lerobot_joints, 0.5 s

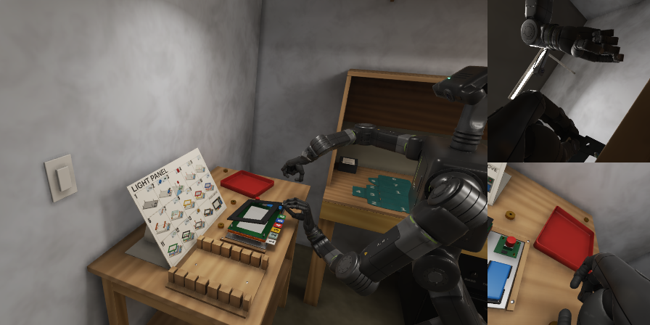R joints 86 39 -90 105 48 -83 84, 525 -161 120, 1 0 -100, 97 -25 1, 18, tips 17 24 107, 17 70 107, 6 43 74, -10 41 66, -22 39 59. L joints 31 7 -78 64 -110 -86 99, 494 -8 77, 95 22 21, 12 37 -92, 0, tips 15 -38 124, 20 -54 126, 4 -52 125, -12 -48 122, -27 -49 109. Torso joints 359. Base. Camera 217 967 656, 41 -83 -37, -88 -47 6
{"right_j1.pos": 85.5, "right_j2.pos": 39.4, "right_j3.pos": -90.4, "right_j4.pos": 105.4, "right_j5.pos": 48.3, "right_j6.pos": -82.5, "right_j7.pos": 84.0, "right_grip.pos": 18, "right_thumb_x.pos": 16.9, "right_thumb_y.pos": 23.8, "right_thumb_z.pos": 106.7, "right_index_x.pos": 16.9, "right_index_y.pos": 69.9, "right_index_z.pos": 107.4, "right_middle_x.pos": 6.5, "right_middle_y.pos": 43.3, "right_middle_z.pos": 73.7, "right_ring_x.pos": -9.7, "right_ring_y.pos": 40.6, "right_ring_z.pos": 65.9, "right_little_x.pos": -21.6, "right_little_y.pos": 39.4, "right_little_z.pos": 59.3, "left_j1.pos": 30.6, "left_j2.pos": 6.6, "left_j3.pos": -78.2, "left_j4.pos": 64.4, "left_j5.pos": -110.4, "left_j6.pos": -86.3, "left_j7.pos": 99.1, "left_grip.pos": 0, "left_thumb_x.pos": 14.8, "left_thumb_y.pos": -38.4, "left_thumb_z.pos": 123.8, "left_index_x.pos": 20.4, "left_index_y.pos": -54.3, "left_index_z.pos": 125.9, "left_middle_x.pos": 4.4, "left_middle_y.pos": -52.4, "left_middle_z.pos": 125.2, "left_ring_x.pos": -12.3, "left_ring_y.pos": -47.5, "left_ring_z.pos": 121.9, "left_little_x.pos": -27.2, "left_little_y.pos": -49.3, "left_little_z.pos": 109.3, "t1.pos": 359.3, "forward.pos": 0.0, "left.pos": 0.0, "turn_left.pos": 0.0}

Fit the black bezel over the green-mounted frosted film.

{"right_j1.pos": 85.5, "right_j2.pos": 39.4, "right_j3.pos": -90.4, "right_j4.pos": 105.4, "right_j5.pos": 48.2, "right_j6.pos": -82.5, "right_j7.pos": 84.0, "right_grip.pos": 19, "right_thumb_x.pos": 17.1, "right_thumb_y.pos": 24.0, "right_thumb_z.pos": 106.7, "right_index_x.pos": 16.5, "right_index_y.pos": 69.9, "right_index_z.pos": 107.3, "right_middle_x.pos": 6.5, "right_middle_y.pos": 43.8, "right_middle_z.pos": 73.4, "right_ring_x.pos": -9.7, "right_ring_y.pos": 40.6, "right_ring_z.pos": 65.3, "right_little_x.pos": -21.4, "right_little_y.pos": 39.4, "right_little_z.pos": 59.3, "left_j1.pos": 30.4, "left_j2.pos": 1.5, "left_j3.pos": -76.8, "left_j4.pos": 57.2, "left_j5.pos": -111.0, "left_j6.pos": -92.9, "left_j7.pos": 104.6, "left_grip.pos": 0, "left_thumb_x.pos": 12.1, "left_thumb_y.pos": -54.8, "left_thumb_z.pos": 117.6, "left_index_x.pos": 19.7, "left_index_y.pos": -38.6, "left_index_z.pos": 119.3, "left_middle_x.pos": 4.8, "left_middle_y.pos": -48.2, "left_middle_z.pos": 122.8, "left_ring_x.pos": -12.3, "left_ring_y.pos": -47.4, "left_ring_z.pos": 121.9, "left_little_x.pos": -27.1, "left_little_y.pos": -49.2, "left_little_z.pos": 109.3, "t1.pos": 359.3, "forward.pos": 0.0, "left.pos": -0.1, "turn_left.pos": 0.0}
